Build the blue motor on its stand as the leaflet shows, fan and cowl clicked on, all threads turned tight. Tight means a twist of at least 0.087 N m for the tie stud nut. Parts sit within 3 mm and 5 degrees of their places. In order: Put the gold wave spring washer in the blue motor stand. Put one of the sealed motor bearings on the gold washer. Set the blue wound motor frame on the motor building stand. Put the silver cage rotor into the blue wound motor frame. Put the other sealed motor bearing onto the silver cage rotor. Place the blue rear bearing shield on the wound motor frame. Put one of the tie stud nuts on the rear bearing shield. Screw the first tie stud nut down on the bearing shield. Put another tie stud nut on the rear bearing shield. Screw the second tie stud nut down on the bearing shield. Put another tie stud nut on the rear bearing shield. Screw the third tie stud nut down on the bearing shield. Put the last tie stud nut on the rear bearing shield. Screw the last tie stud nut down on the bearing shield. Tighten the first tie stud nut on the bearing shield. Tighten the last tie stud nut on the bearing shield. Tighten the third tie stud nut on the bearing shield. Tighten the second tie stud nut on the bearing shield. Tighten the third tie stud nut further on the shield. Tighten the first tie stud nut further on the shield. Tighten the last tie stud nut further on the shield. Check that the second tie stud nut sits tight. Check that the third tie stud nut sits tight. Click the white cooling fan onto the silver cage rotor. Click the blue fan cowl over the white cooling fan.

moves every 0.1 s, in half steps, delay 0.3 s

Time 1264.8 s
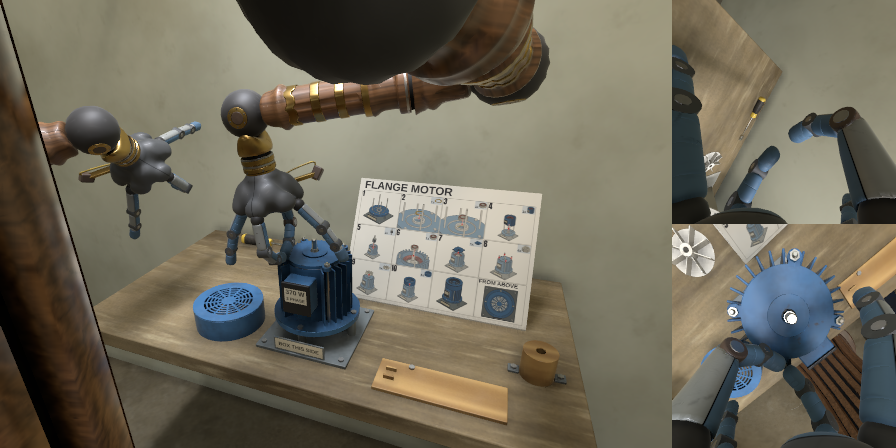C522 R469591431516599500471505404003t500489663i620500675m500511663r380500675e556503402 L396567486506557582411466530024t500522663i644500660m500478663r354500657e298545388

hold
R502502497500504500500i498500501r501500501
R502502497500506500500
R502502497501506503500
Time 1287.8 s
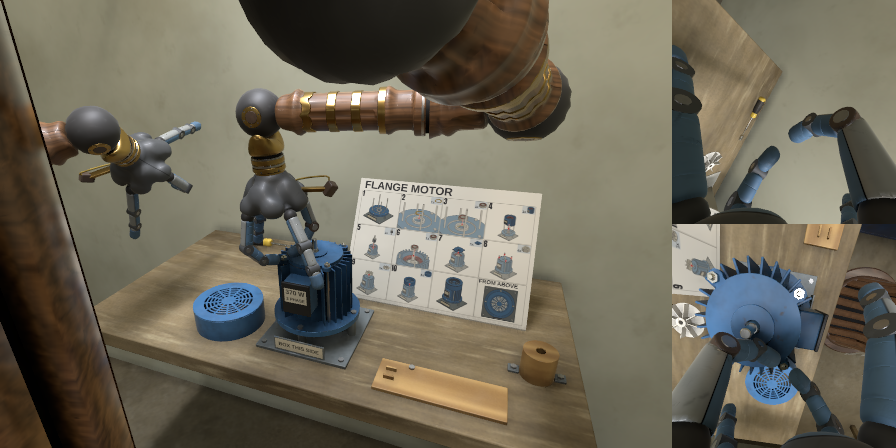C522 R469592431507600501417507445023t500479664i629500670m502522663r370500670e561515395 L396567486506557582411466530024t500522663i644500660m500478663r354500657e298545388

R502496497
Ri502500498
R499496497
R499496497i501500499
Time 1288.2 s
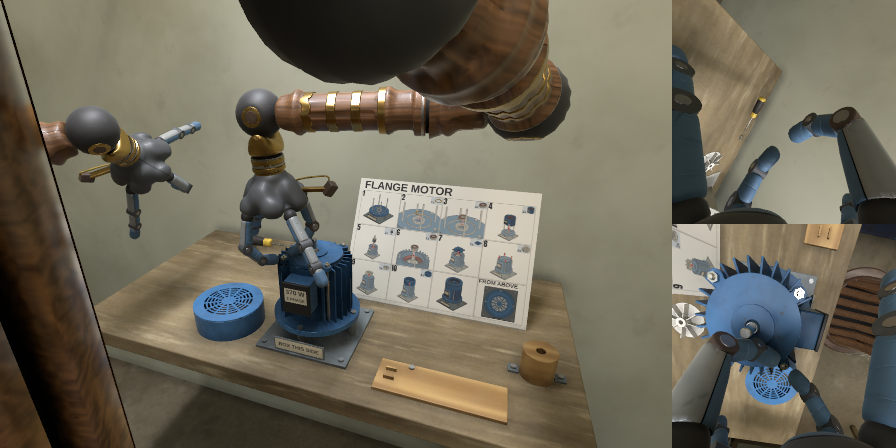C522 R469592431507600501417507445023t500479663i644500659m500521663r355500659e561515395 L396567486506557582411466530024t500522663i644500660m500478663r354500657e298545388

hold
hold
hold
hold
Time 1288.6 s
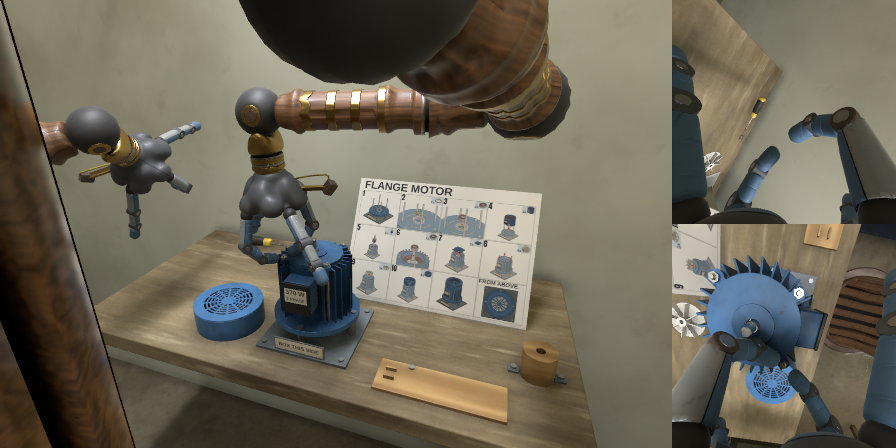C522 R469591431507600501417507445023t500479663i646500658m500521663r354500658e561515395 L396567486506557582411466530024t500522663i644500660m500478663r354500657e298545388

hold
R503482502500496500500t500499500m500501499
R506466509498488499500
R516470534494466498500m500501500
R525486557487442498500e491460518
R530494568484432499500e485448523
R529496569486432500500e480456523
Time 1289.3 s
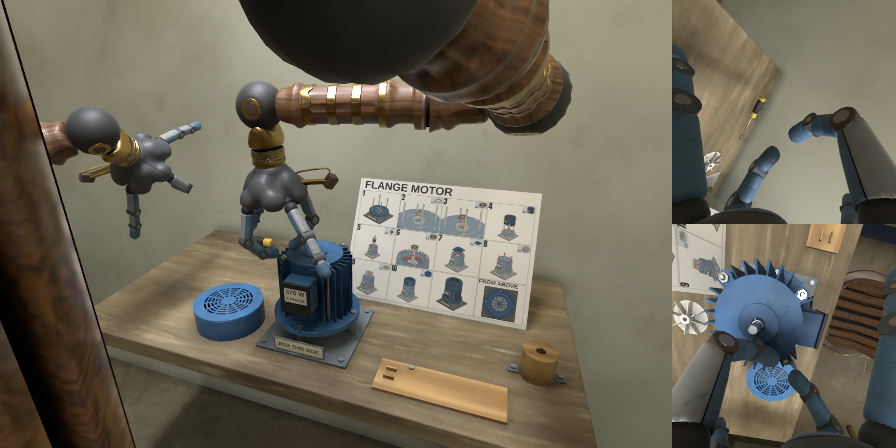C522 R469588432508600500419506442024t500478663i646500657m500522662r354500658e562512396 L396567486506557582411466530024t500522663i644500660m500478663r354500657e298545388

R523504559489442502500e483480515
R518518541492458502500e483498511
R513520520497474501500
R506510506
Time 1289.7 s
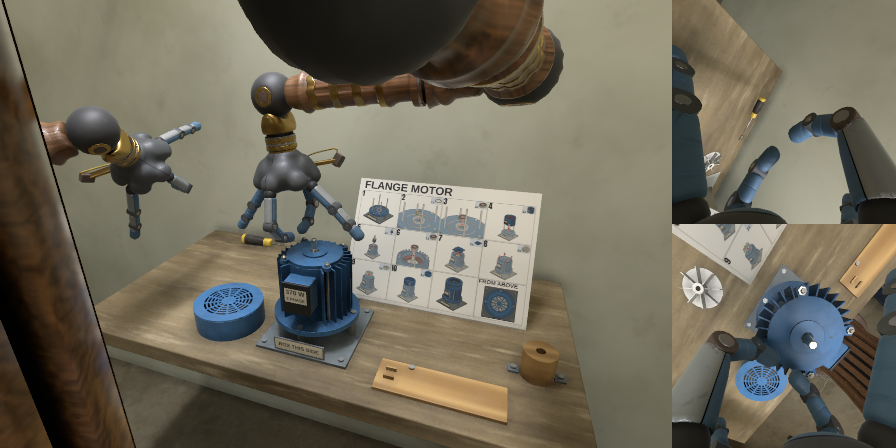C522 R475586446510599493455498411025t500478663i646500657m500522663r354500658e558503400 L396567486506557582411466530024t500522663i644500660m500478663r354500657e298545388

hold
hold
hold
R499506497t500502500m500498500
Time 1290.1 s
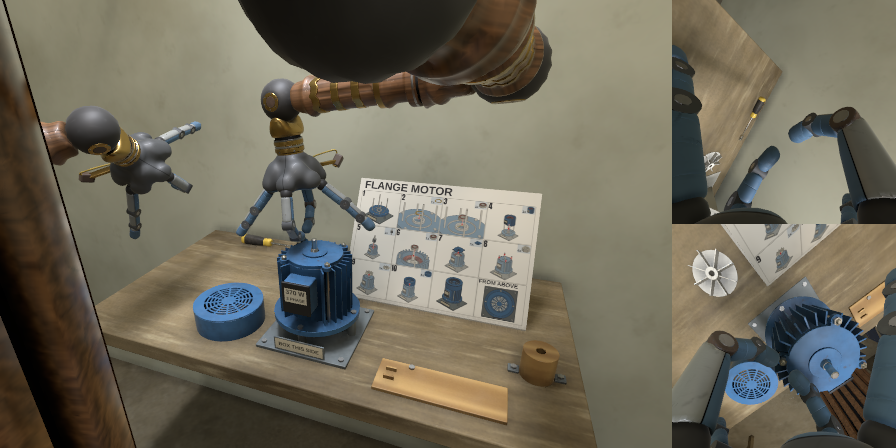C522 R477589452511599491475494403025t500478663i646500657m500522663r354500658e556503402 L396567486506557582411466530024t500522663i644500660m500478663r354500657e298545388

R499512497t500505497i497500502m500491495r501500501
R501508496t500502500i501500500m500498500r500500499
Rt500503498i500500501m500495497r501500500
Rt500509494i496500503m500487491r503500503
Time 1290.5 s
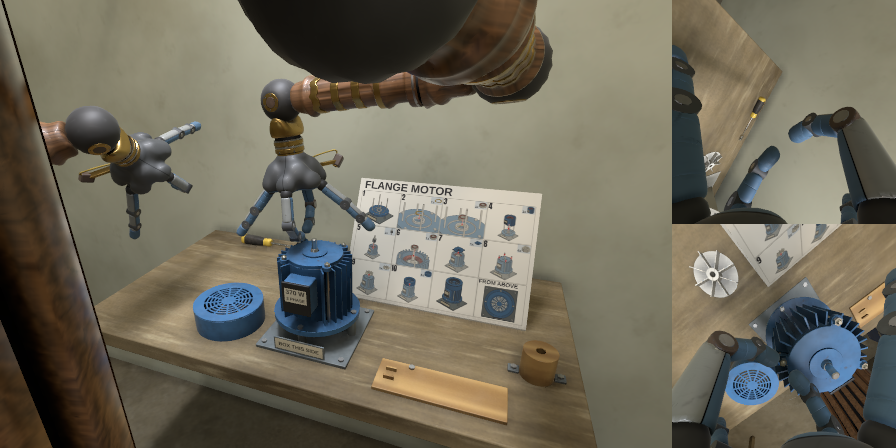C522 R477590452511599492475495403024t500479663i646500657m500522663r354500658e556503402 L396567486506557582411466530024t500522663i644500660m500478663r354500657e298545388

Rt500501500i499500500m500499500r497500497
Rt500504498i498500502m500494496r498500498
R501500498t500499505i506500495m500504507r496500496
R501502498m500501505
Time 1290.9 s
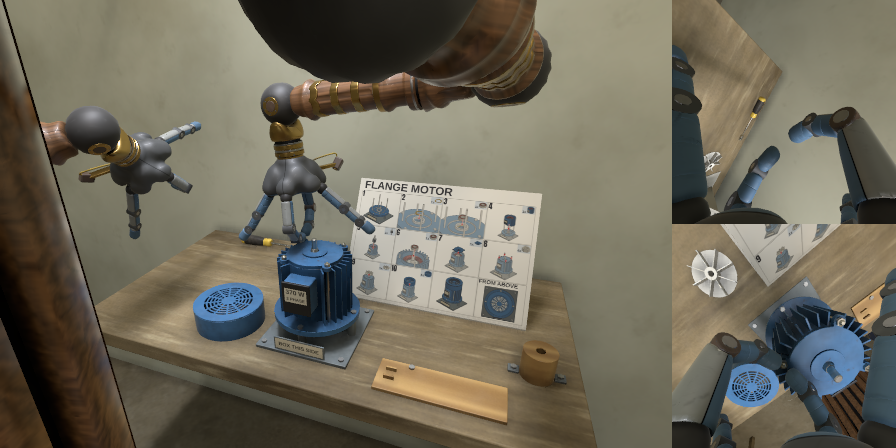C522 R477591452511599492475495403010t500484659i645500659m500514659r359500662e556504402 L396567486506557582411466530024t500522663i644500660m500478663r354500657e298545388

Rt500501503m500501505
Rt500504501i502500498m500497501
Rt500505500m500495500
Rt500502500m500499500
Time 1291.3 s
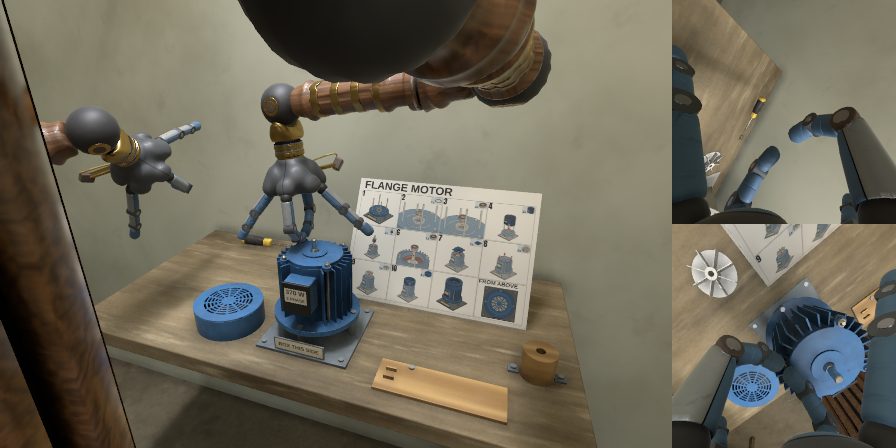C522 R477591452511599492475495403007t500486662i644500659m500513662r355500658e556504402 L396567486506557582411466530024t500522663i644500660m500478663r354500657e298545388

Rt500503497i500500499m500494495r502500502
Rt500504497i499500500m500493495r504500504
Rr505500504
Rt500505497i502500499r505500504
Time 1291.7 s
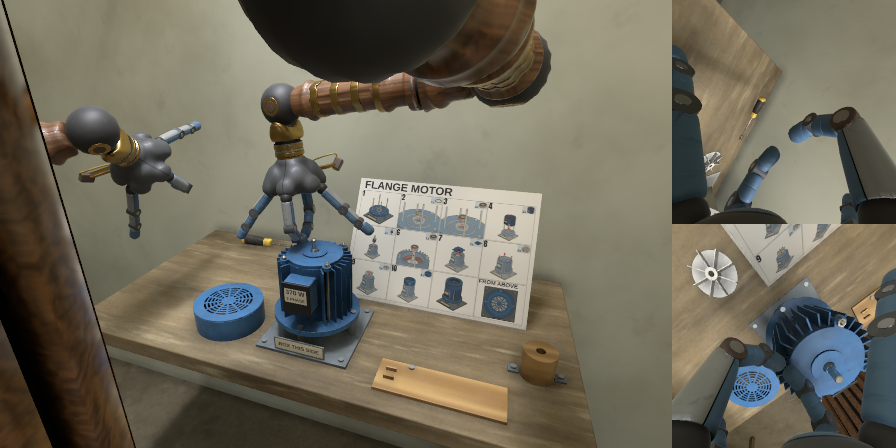C522 R477591452511599492475495403004t500489664i644500660m500512664r354500657e556504402 L396567486506557582411466530024t500522663i644500660m500478663r354500657e298545388

Rt500505496m500492495
Rt500506496i503500498m500491494r503500502
Ri499500500m500490493r503500502
Rt500507495r503500502
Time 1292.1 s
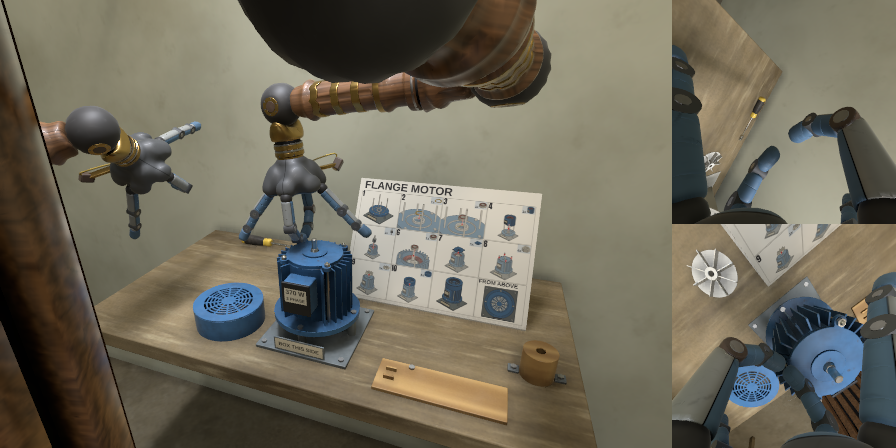C522 R477591452511599492475495403003t500489663i639500664m500511663r359500662e556504402 L396567486506557582411466530024t500522663i644500660m500478663r354500657e298545388

Rm500489492r502500502
hold
Rt500508494m500487491r502500502
R502502497
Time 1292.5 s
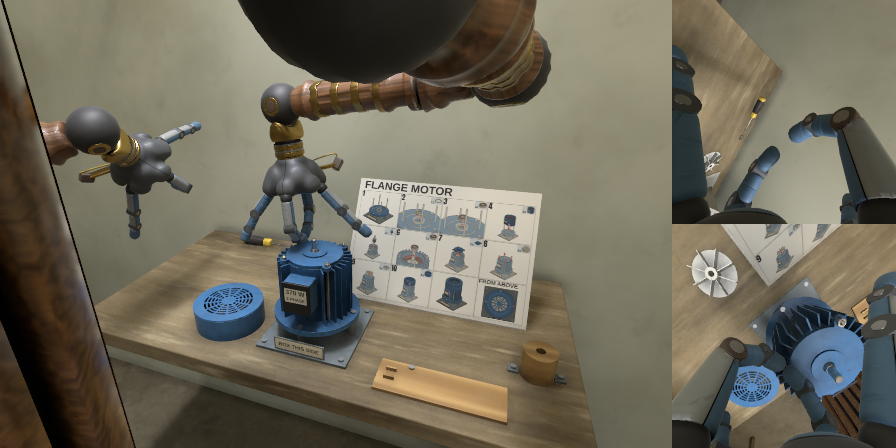C522 R477591452511599492475495403003t500489663i637500665m500511663r363500664e556504402 L396567486506557582411466530024t500522663i644500660m500478663r354500657e298545388

Rt500509493i505500496m500486490r502500501
Rt500510492m500485489
Ri504500497m500484488r502500501
hold
Rt500511491m500483487r502500501
Rt500512490i502500498m500482486
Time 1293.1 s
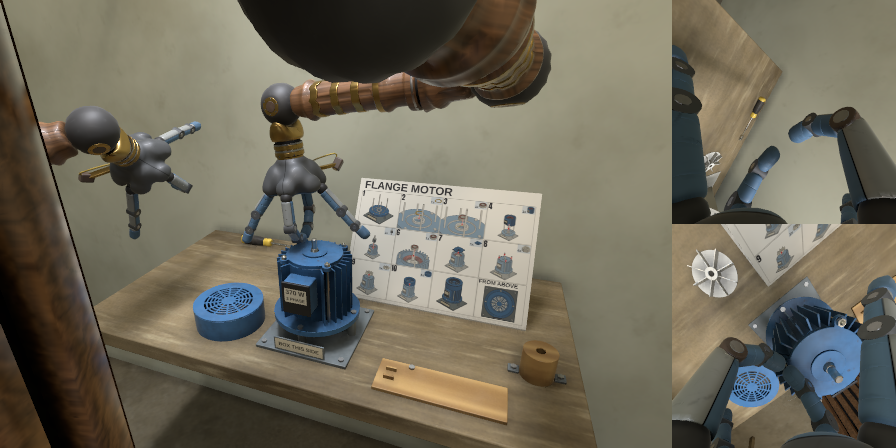C522 R477591452511599492475495403003t500489663i635500667m500511663r366500667e556504402 L396567486506557582411466530024t500522663i644500660m500478663r354500657e298545388

Rr502500501
R502504497t500513490i501500499m500481485r502500501
Rt500513489m500480484r502500501
hold
Rt500514488m500479482r501500501
hold
